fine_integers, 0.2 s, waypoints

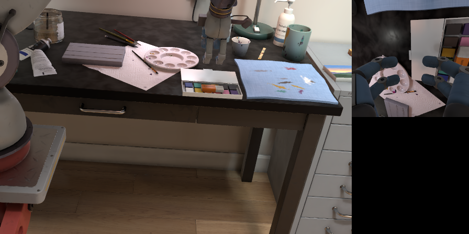R 801 -466 77, 32 1 -95, -95 -2 -32, 40, tips 18 -28 131, 18 28 130, -18 28 130, -18 -28 130. Camera -349 -296 545, 86 -7 -51, -2 -100 9
80101,-46553,7652,-20617,20195,-3282,3964,1842,-2797,13050,1842,2767,13015,-1842,2775,13018,-1842,-2754,13010

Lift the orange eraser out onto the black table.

72334,-47249,7150,-21929,21521,-851,4028,1842,-2805,13036,1842,2778,13020,-1842,2778,13020,-1842,-2780,13020
